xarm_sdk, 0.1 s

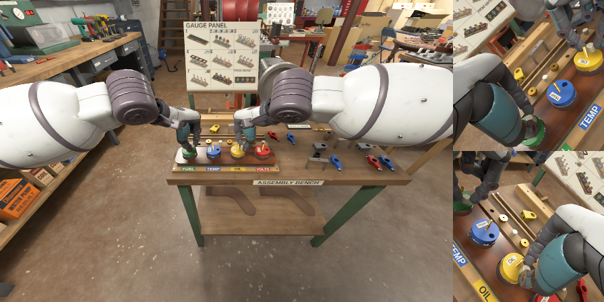R 688 -56 85, 5 3 -100, 91 42 6, 2, tips 21 43 154, 24 74 155, 9 56 79. L 688 117 84, 6 -2 -100, -91 42 -6, 3, tips 21 -41 153, 24 -74 155, 9 -55 78. Base. Head 0 43. Camera 262 0 449, 73 0 -68, 0 -100 0
right.set_servo_cartesian([688.1, -56.4, 84.7, 176.6, -0.5, 114.8])
right.set_gripper_position(14)
right.move_thumb(21.2, 42.9, 153.6)
right.move_index(24.1, 74.4, 155.5)
right.move_middle(8.5, 56.1, 78.7)
left.set_servo_cartesian([687.7, 117.2, 83.8, -176.5, 0.2, -114.7])
left.set_gripper_position(19)
left.move_thumb(20.8, -41.5, 153.3)
left.move_index(23.9, -73.7, 155.3)
left.move_middle(8.7, -55.4, 78.2)
base.move(0.0, 0.0, 0.0)
head.move(0.1, 43.0)

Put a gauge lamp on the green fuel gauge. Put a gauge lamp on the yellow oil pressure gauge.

right.set_servo_cartesian([688.2, -56.5, 84.3, 176.7, -0.5, 114.8])
right.set_gripper_position(16)
right.move_thumb(21.4, 43.3, 153.3)
right.move_index(24.0, 75.3, 155.5)
right.move_middle(8.5, 56.1, 78.6)
left.set_servo_cartesian([687.8, 117.1, 83.7, -176.5, 0.2, -114.7])
left.set_gripper_position(27)
left.move_thumb(20.8, -40.5, 153.3)
left.move_index(23.9, -74.4, 155.4)
left.move_middle(8.7, -55.4, 78.1)
base.move(0.1, -0.1, 0.0)
